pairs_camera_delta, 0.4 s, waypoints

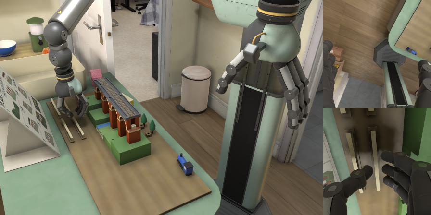R -330 19 1192, 5 83 56, 87 -31 39, 13, tips 0 -15 144, 23 15 146, 0 15 146, -23 16 146. L 175 -14 570, -2 85 53, -76 -35 54, 126, tips 0 76 145, 23 -74 147, 0 -74 147, -23 -74 147. Base. Camera 729, 2 -85 -53

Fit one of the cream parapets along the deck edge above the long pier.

R: position x=+0 y=+2 z=+0 rotation rx=-0.1 ry=-0.1 rz=+0.1 grip=+4 thumb thumb_x=+0 thumb_y=-3 thumb_z=+1 index index_x=+0 index_y=+2 index_z=+1 middle middle_x=+0 middle_y=+2 middle_z=+1 ring ring_x=+0 ring_y=+1 ring_z=+1 | L: position x=+0 y=+0 z=+0 | base forward=+0 left=+0 turn_left=+0.0
